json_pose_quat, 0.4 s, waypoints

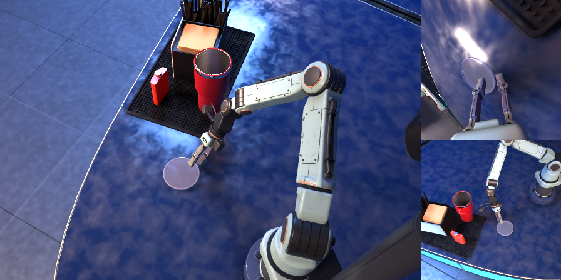R 108 -342 1080, 49 13 -86, -83 -22 -51, 22. Camera 245 156 2028, -17 -50 -85, -96 29 2
{"arm": {"position": [0.108, -0.342, 1.080], "rotation": [0.207, -0.764, 0.589, -0.161], "gripper": 0.022}}

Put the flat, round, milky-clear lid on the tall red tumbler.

{"arm": {"position": [0.117, -0.339, 1.071]}}
